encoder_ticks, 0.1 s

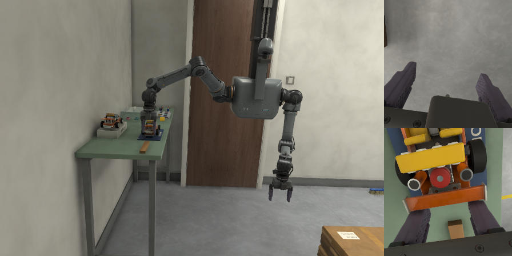R joints 128 23 108 91 54 34 147, 312 -686 910, 0 0 -100, -6 100 0, 57. L joints 6 -2 -18 88 -3 -94 21, 450 107 582, 0 0 -100, 0 -100 0, 94. Torso joints 285. Base. Camera 1813 -384 1325, -97 -3 -25, -4 100 5
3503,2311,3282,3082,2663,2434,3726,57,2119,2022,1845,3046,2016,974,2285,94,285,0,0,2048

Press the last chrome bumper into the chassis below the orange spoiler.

3502,2310,3283,3084,2663,2432,3725,47,2119,2022,1845,3046,2016,974,2285,94,285,0,0,2048
